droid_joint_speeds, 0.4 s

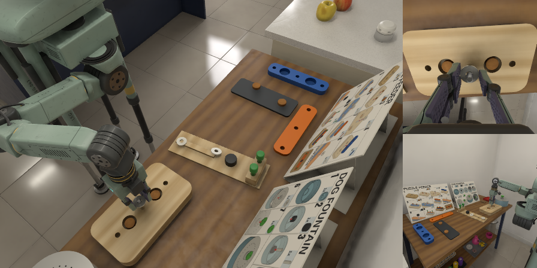R joints 90 104 -73 106 -71 102 -155, 598 -256 944, 0 0 -100, -9 -100 0, 32. Torso joints 588. Base. Camera 993 -408 1689, -41 45 -80, 80 59 -8

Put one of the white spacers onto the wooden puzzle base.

[0.02, -0.11, -0.12, 0.11, -0.13, -0.10, 0.03, 0.76, 0.000, 0.000, 0.000, 0.000]
